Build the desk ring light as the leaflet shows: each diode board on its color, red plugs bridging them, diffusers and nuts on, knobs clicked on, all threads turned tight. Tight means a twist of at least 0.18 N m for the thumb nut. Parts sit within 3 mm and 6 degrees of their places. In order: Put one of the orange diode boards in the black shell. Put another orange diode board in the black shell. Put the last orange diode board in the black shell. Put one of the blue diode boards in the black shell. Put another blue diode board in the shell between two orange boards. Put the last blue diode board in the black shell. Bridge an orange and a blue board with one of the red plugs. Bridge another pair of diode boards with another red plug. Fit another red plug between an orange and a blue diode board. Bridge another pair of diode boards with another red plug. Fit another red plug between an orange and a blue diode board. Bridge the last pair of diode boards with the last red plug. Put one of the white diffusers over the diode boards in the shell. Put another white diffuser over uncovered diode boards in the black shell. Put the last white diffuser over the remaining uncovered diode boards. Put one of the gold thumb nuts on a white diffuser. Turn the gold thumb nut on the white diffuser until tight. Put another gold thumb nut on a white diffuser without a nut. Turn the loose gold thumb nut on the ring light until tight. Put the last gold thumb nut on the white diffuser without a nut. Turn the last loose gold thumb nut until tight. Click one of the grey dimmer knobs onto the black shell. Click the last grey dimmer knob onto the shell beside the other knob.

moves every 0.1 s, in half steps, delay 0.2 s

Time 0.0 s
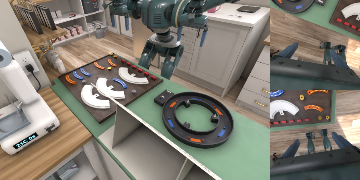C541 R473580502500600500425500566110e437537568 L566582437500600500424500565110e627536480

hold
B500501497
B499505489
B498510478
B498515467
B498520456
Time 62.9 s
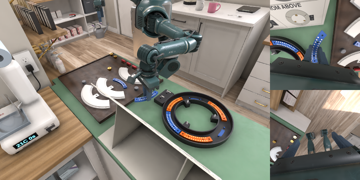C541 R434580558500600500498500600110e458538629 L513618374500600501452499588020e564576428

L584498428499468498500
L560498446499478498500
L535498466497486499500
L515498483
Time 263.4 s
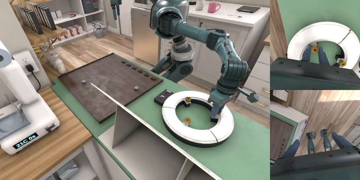C541 R463580564500600500512500599110e498537630 L578626357500600500406500467024e596577430

L498502501501620497500
L498502501501622497500
L498502501501622497500
L498502501501622497500
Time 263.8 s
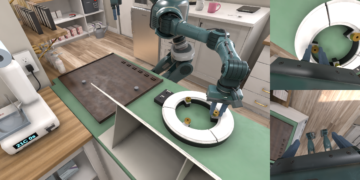C541 R463580564500600500512500599110e498537630 L578626357499600500414500551024e596577430

L498502501501622497500
L500502500501620497500
L500502500499620498500
L500502500499622498500
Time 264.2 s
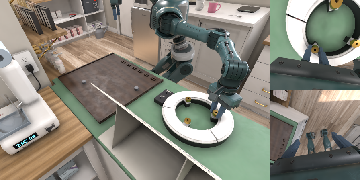C541 R463580564500600500512500599110e498537630 L578626357499600500483500599024e596576429

L500502500499622498500
L500502500499622498500
L500502500499622498500
L500502500499614498500
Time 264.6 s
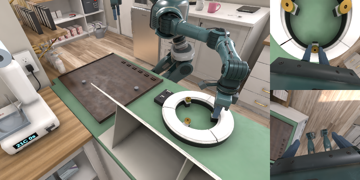C541 R463580564500600500512500599110e498537630 L578626357500600500573500568024e596576430

L500502500499572498500
L500502500500528500500
L500502500500506500500
hold
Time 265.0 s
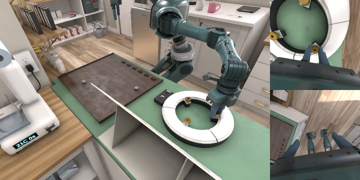C541 R463580564500600500512500599110e498537630 L578626357500600500595500532024e596576430

L500502500500502500512
hold
L500502500500500500500
hold
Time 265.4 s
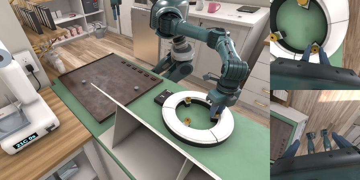C541 R463580564500600500512500599110e498537630 L577626357500600500595500531036e596576430

L500500500500492500500
L500500500500452500500
L500498500500408500500e502492499
L500498500500386500500
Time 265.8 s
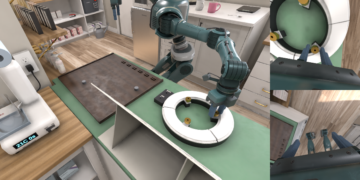C541 R463580564500600500512500599110e498537630 L578626357500600500590500544036e596576430

L500500500500380500500
L500502500499380503500
L500500500499380503500
L500498500500380500500
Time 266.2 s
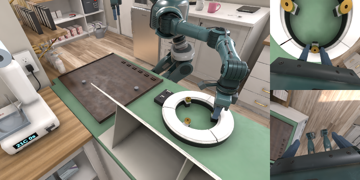C541 R463580564500600500512500599110e498537630 L577626357500600500525500597036e596575430

L500500500500382500500
L500500500499382503500
L500500500499380503500
L500500500501380502500
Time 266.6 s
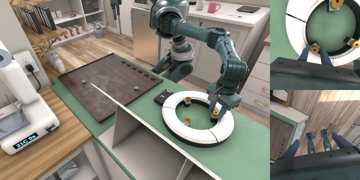C541 R463580564500600500512500599110e498537630 L578626357500600500443500582036e596576430

L500500500500382500500
L500500500500380500500
L500498500499380503500
L500500500499380503500
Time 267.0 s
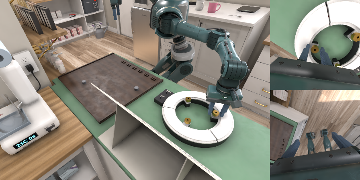C541 R463580564500600500512500599110e498537630 L578626357501600500400501509036e596577430

L500500500500380500500
L500500500500380500500
L500500500499380503500
L500500500499380503500e501498502
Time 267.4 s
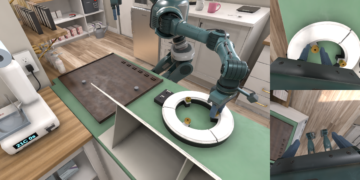C541 R463580564500600500512500599110e498537630 L578626357501600500429501429036e595578429

L500500500500378500500
L500500500500382500500
L500500500499382503500
L500500500499382503500
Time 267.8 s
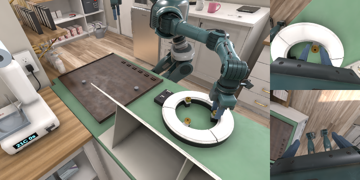C541 R463580564500600500512500599110e498537630 L578626357501600500509500400036e595578429

L500500500500388500464
L500500500500428500500
hold
L500500500500496500500
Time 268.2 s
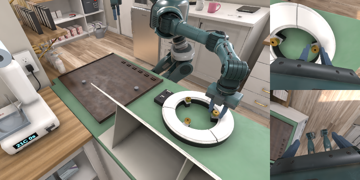C541 R463580564500600500512500599110e498537630 L578626357500600500573500432026e595579429

hold
hold
L500500500500508500500
L500500500500548500500
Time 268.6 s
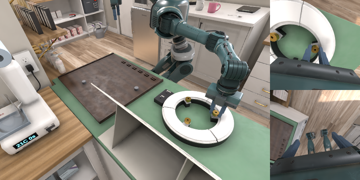C541 R463580564500600500512500599110e498537630 L578626357500600500575500434024e595580429

L500500500500592500500
L500500500499616498500
L500500500501620497500
L500500500501620497500
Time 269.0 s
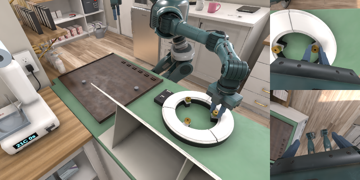C541 R463580564500600500512500599110e498537630 L578626357500600500529500404024e595579429

L500500500499620498500
L500500500499620498500
L500500500499620498500
L500500500499620498500
